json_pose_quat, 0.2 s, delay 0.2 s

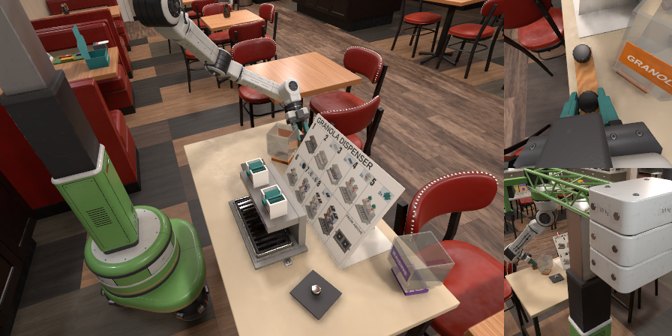R 802 -33 809, 1 -64 -77, -100 -2 0, 36. Base. Camera 310 -1026 1549, 18 75 -63, 95 -31 -9
{"arm": {"position": [0.802, -0.033, 0.809], "rotation": [0.239, 0.672, -0.657, 0.244], "gripper": 0.036}, "base": [0.000, 0.000, 0.000]}

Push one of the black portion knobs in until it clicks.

{"arm": {"position": [0.802, -0.033, 0.832], "gripper": 0.025}}
